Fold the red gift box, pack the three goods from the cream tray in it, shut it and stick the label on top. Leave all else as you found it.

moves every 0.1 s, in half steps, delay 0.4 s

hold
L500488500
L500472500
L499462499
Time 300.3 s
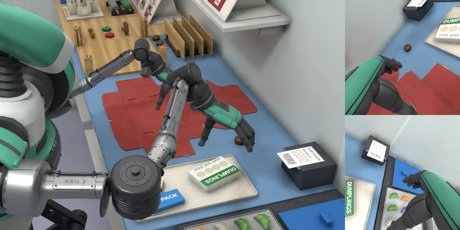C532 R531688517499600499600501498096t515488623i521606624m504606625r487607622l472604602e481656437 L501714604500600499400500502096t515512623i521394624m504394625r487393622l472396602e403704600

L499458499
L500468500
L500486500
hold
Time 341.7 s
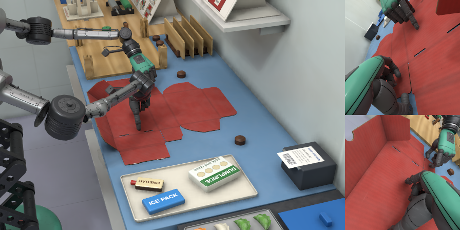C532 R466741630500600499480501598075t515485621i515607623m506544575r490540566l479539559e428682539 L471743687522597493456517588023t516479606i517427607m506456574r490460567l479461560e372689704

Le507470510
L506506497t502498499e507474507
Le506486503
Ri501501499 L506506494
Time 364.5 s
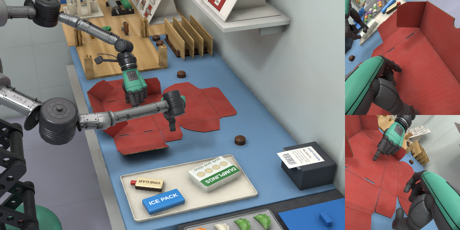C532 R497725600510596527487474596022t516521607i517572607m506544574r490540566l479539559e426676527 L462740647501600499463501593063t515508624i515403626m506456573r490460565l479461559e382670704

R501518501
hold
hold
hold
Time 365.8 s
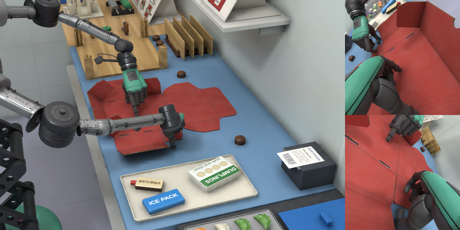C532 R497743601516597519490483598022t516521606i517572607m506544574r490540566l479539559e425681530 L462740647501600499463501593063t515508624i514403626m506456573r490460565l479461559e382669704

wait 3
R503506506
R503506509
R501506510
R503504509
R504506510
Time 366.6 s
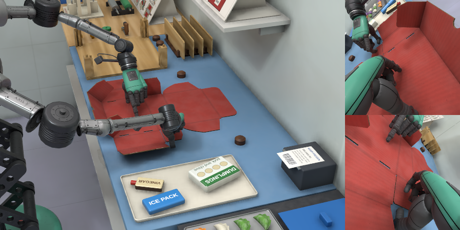C532 R497743601516597519490483598022t516521607i517572607m506544574r490540566l479539559e425681530 L462740647501600499463501593063t515508624i514403626m506456573r490460565l479461559e382669704

R504506510
R504504501
hold
hold
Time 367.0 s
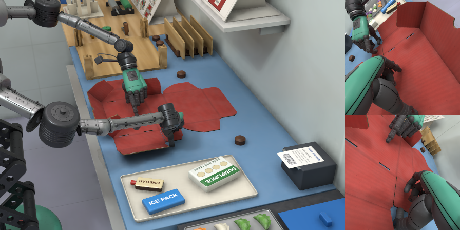C532 R496743603516597519490483598022t516521607i517572607m506544574r490540566l479539559e425681530 L462740647501600499463501593063t515508624i514403626m506456573r490460565l479461559e382669704

hold
hold
hold
R504506504
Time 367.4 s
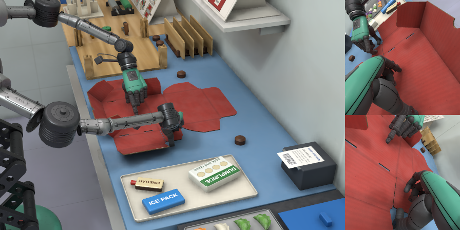C532 R496743603516597519490483598022t516521607i517572607m506544574r490540566l479539559e425681530 L462740647501600499463501593063t515508624i514403626m506456573r490460565l479461559e382669704

R504506507t501501499
hold
R503504506
R503498506t500501499
R503490506
R503482509
R503480511
R503476514
R500474517t501502499
R498474521
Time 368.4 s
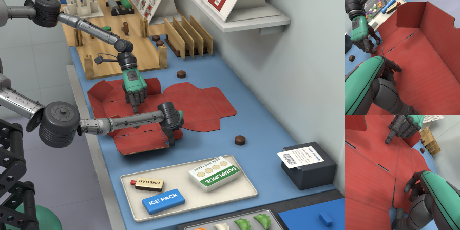C532 R496742603516597519490483598023t516520606i517572607m506544574r490540566l479539559e426681530 L462740647501600499463501593064t515508624i514403626m506456573r490460565l479461559e382670704

R498476524
R497478528
R497480531t501502500
R497486531t501502500
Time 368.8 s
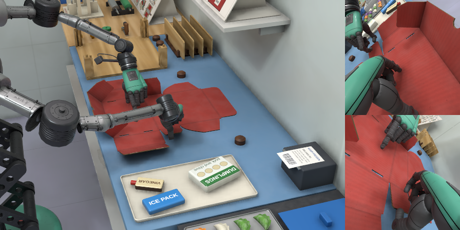C532 R496736605516597519490483598023t516520606i517572607m506544574r490540566l479539559e426679529 L462740647501600499463501593064t515508624i514403626m506456573r490460565l479461559e382670704

R501492527
R527496510503496500500
R551502492507490499500t501501501
R551518475511486497500t500500501
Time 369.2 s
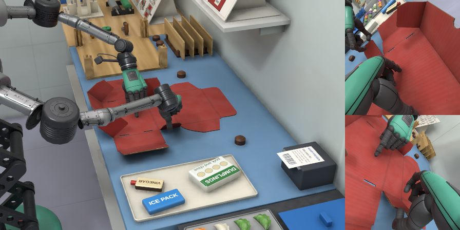C532 R494730609516597519490483598022t516521605i517572607m506544574r490540566l479539559e427677529 L462740647501600499463501593064t515508624i514403626m506456573r490460565l479461559e382670704

R536536465511484497500t500499501
R522554465511486497500t499499500
R513560473509488497500
R507556485504492499500
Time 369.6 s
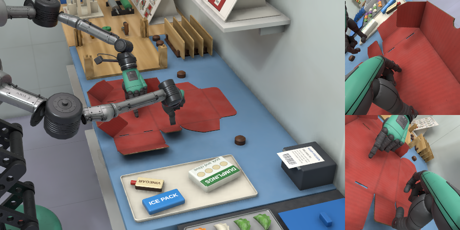C532 R499727611516596522486481597021t517522606i517572607m506544574r490540566l479539559e429676534 L462740647501600499463501593063t515508624i514403626m506456573r490460565l479461559e382669704

R504544496503496500500
R503528509
R500512520
R497506531
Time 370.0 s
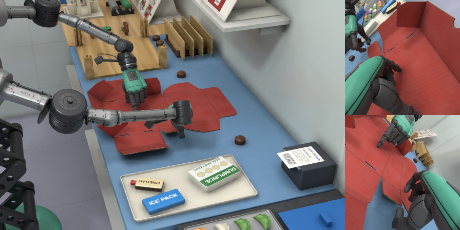C532 R503737604515594532475473593021t517522606i517572607m506544574r490540566l479539559e429679544 L462740647501600499463501593063t515508624i514403626m506456573r490460565l479461559e382669704

R495504535
R497492534
R497478528497500500500e502494476
R500468528490502498500e503484469
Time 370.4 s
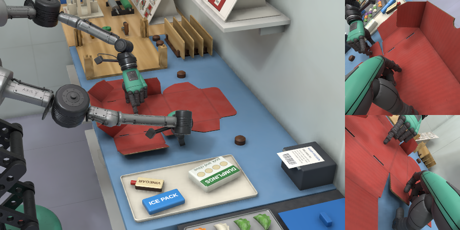C532 R503742605515593533473471592022t517521606i517572607m506544574r490540566l479539559e429680550 L462740647501600499463501593063t515508624i515403626m506456573r490460565l479461559e382669704

R498466533483504497500
R494472542480506497500
R491476551480506497500
R491486556487504498500
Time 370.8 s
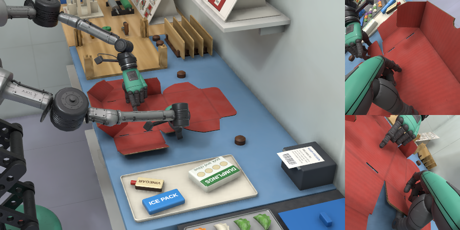C532 R501739612515594532473473592022t517521606i517572607m506544574r490540566l479539559e429681548 L462740647501600499463501593064t515508624i515403626m506456573r490460565l479461559e382669704

R489498558
R489512558
R489522555
R492534547
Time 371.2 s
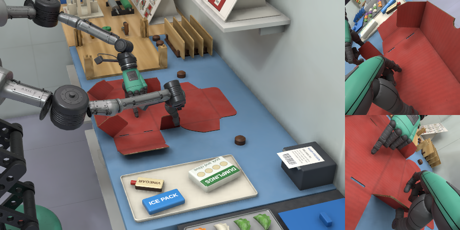C532 R498732620518597518476486596022t517521606i517572607m506544574r490540566l479539559e430676545 L462740647501600499463501593064t515508624i515403626m506456573r490460565l479461559e382669704

R495540538
R498540527
R498536518
R501526510
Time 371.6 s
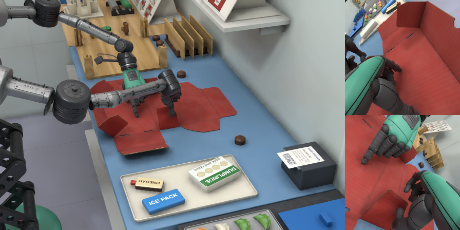C532 R495733632519597516477488597022t517521606i517572607m506544574r490540566l479539559e431677552 L462740647501600499463501593064t515508624i514403626m506456573r490460565l479461559e382670704

R504514504
Rt500499501
hold
hold
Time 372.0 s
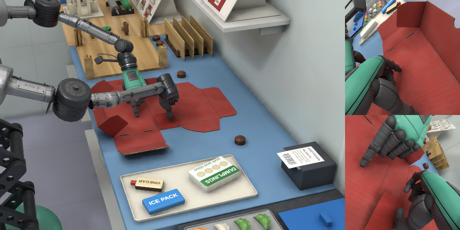C532 R493740638519597516477488597022t516521606i517572607m506544574r490540566l479539559e429679558 L462740647501600499463501593064t515508624i514403626m506456573r490460565l479461559e383669704

R509488492e506488483
R513470479t500502501i500497500
R516460465500500500500t501505500i501495500
R518466458
R517480463497498500500i501495500
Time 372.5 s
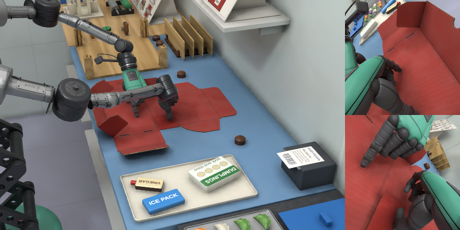C532 R493741638519597516477488597022t516521606i517572607m506544574r490540566l479539559e429680559 L462740647501600499463501593064t515508624i514403626m506456573r490460565l479461559e382669704

R515498475494496497500t500502500i500495500
R513506479492496497500i500495500
R513504479492498497500t500502500i500495500
R513504479490498496500t500503500i500495500
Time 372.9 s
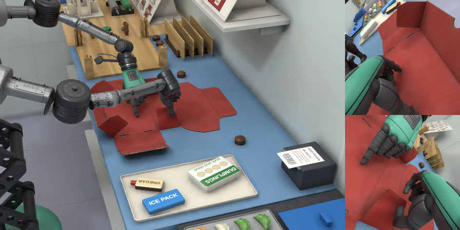C532 R496732630520597516477489597016t517525606i518568607m506544574r490540566l479539559e431676551 L462740647501600499463501593064t515508624i514403626m506456573r490460565l479461559e382669704

R514506478490496496500t500504500i500495500
R513508476t500504500i500495500
R513510476496498499500t501504500i501495500
R512512480t501504500i501495500 L497544506
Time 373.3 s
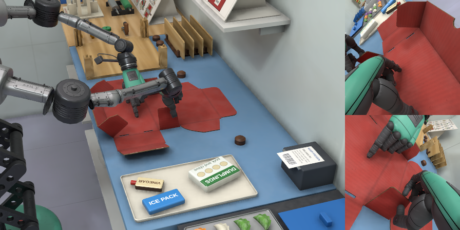C532 R497732625523597511474495596010t517528606i518562608m506544573r490540566l479539559e431675549 L462740647501600499463501593064t515508624i514402626m506456573r490460565l479461559e382669704

R512512486497500500500t500504500i500495500
Rt500499500i501495500
Rt500502498i500497498r500500499
Rt501507495i502494494m500500497r500500497l500500498
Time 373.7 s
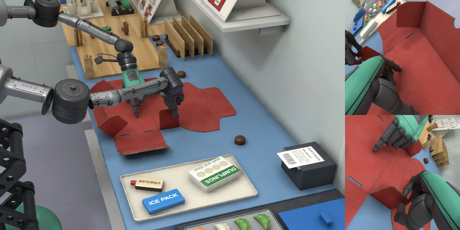C532 R499731620525596508472499596003t518532607i519557608m506543572r490540566l479539559e431673546 L462740647501600499463501593064t515508624i514403626m506456573r490460565l479461559e383669704

Rt502516492i503488491
Rt502516492i503488492m500500497r500500497l500500497
Ri502488493m500500497r500500497
Rm500500497l501500498
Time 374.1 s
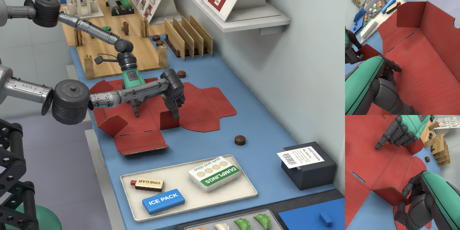C532 R500732619525596507472500596000t518534606i519552607m506544574r490540566l479539559e431674546 L462740647501600499463501593064t515508624i514403626m506456573r490460565l479461559e382670704

Rm500500497r500500497l501501498
R503502500i503488492m500500497l501501498
R499496499m500500497r500500497l500500498
R494492497t502516491m500500497l500500498
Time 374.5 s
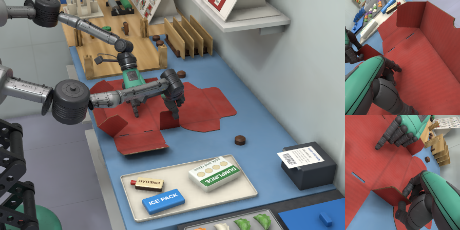C532 R500732619525597507472500596000t518536606i520550606m506544571r491540562l479539556e431673546 L462740647501600499463501593064t515508624i514403626m506456573r490460565l479461559e382670704

R487488496e500488469
R479486493i503487490m500500497r499501498l500501498
R472488491
R468494490
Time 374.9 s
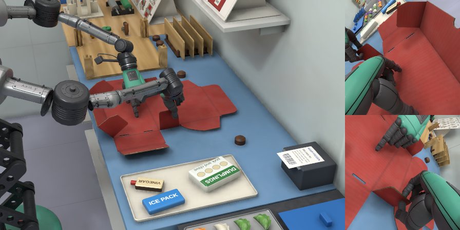C532 R499731618525596507472500596000t518536606i519550607m506545567r491540559l479540554e431673544 L462740647501600499463501593064t515508624i515403626m506456573r490460565l479461559e382669704

R463498488
R461506488m500500499r500502499l500501499
R461514491496504501500
R460522494493510501500
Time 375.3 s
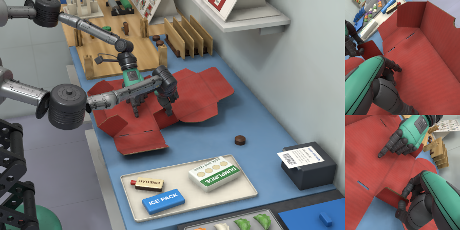C532 R493727617526596507472500596000t518537607i519551607m506545564r490541557l479541552e431672537 L462740647501600499463501593064t515508624i515403626m506456573r490460565l479461559e383670704

R463528497493516501500
R466532500493524504500
R472534502493530504500e495492483
R477534508499532504500e496494487
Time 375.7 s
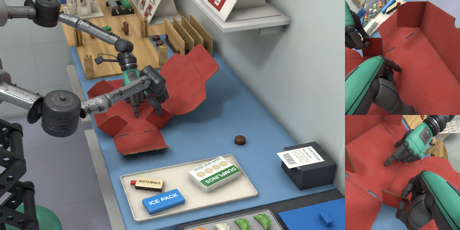C532 R485727615527596506475501597000t517537606i519551607m506545563r490543556l478542551e428671528 L462740647501600499463501593064t515508624i515403626m506456573r490460565l479461559e383670704

R483534508504532504500
R487534507507532504500
R493532507508528506500
R499526504506516503500
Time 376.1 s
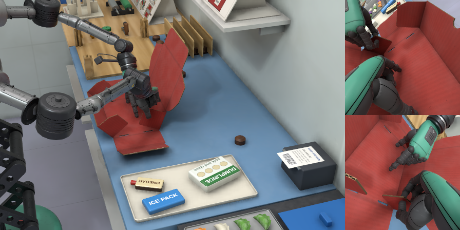C532 R477730615527596497493505600000t517537606i520551607m506545563r490543556l478542551e427670523 L461740647501600499463501593064t514508624i514402626m506456573r490460565l479461559e383670704

R504520501501506501500
hold
hold
hold
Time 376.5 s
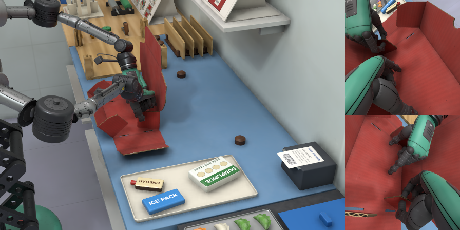C532 R474733617524597498514499599000t517537606i520551607m506545563r490543556l478542551e425671520 L461740647501600499463501593064t514508624i514402626m506456573r490460565l479461559e383670704

L500478503
L494450506
L497418500i501499500e490456521
L490406498t501501500m500500501r500500501l500500501e491450520
L483402503503502492500i500499500e478450529
